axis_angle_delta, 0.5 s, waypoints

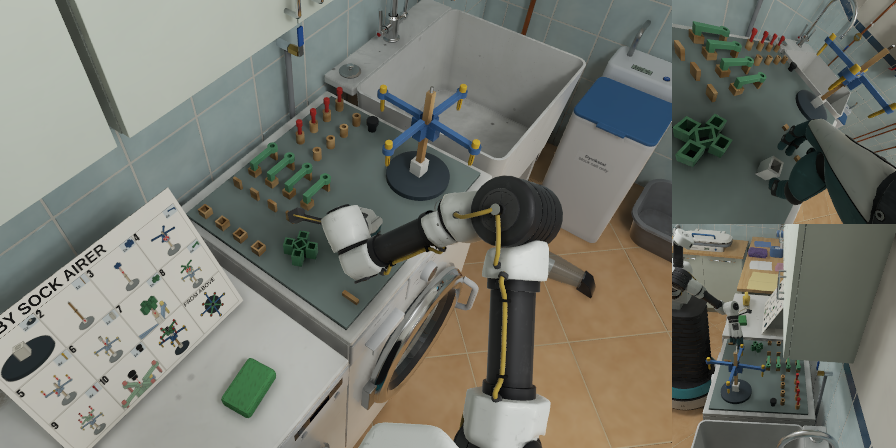R 498 -454 931, 0 -1 -100, 36 -93 1, 42, tips 15 19 124, 24 76 126, 6 75 125, -10 40 66, -22 39 60. Base. Camera 83 115 1901, 39 -48 -79, -78 -63 0

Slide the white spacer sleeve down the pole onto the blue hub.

position: 0.0 0.0 -2.2; rotation: 0.53 -0.40 0.75 0.7; gripper: 4.2; thumb: 0.0 0.0 0.0; index: 0.0 0.0 0.0; middle: 0.0 0.0 0.0; ring: 0.0 0.0 0.0; little: 0.0 0.0 0.0
base: 0.0 0.0 0.0
